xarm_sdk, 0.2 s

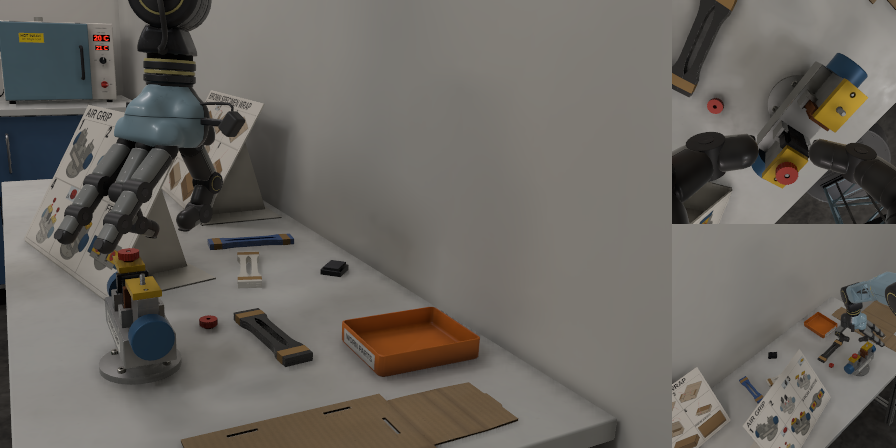R 729 40 172, -4 -6 -100, -54 -84 7, 38, tips 0 -32 158, 30 124 157, 0 30 160, -30 124 157. Base. Camera 883 -764 399, 6 96 -26, 100 -6 2
arm.set_servo_cartesian([728.7, 39.8, 171.9, 175.9, 0.2, -33.0])
arm.set_gripper_position(214)
arm.move_thumb(0.0, -32.1, 157.9)
arm.move_index(30.3, 124.3, 157.0)
arm.move_middle(0.0, 29.6, 160.0)
arm.move_ring(-30.3, 124.5, 157.1)
base.move(0.0, 0.0, 0.0)

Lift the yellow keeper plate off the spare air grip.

arm.set_servo_cartesian([715.1, -2.5, 167.7, 175.9, 0.2, -56.2])
arm.move_thumb(0.0, -31.7, 158.0)
arm.move_index(30.3, 123.8, 157.5)
arm.move_middle(0.0, 29.9, 159.8)
arm.move_ring(-30.3, 124.5, 157.0)
base.move(-0.1, 0.0, 0.0)
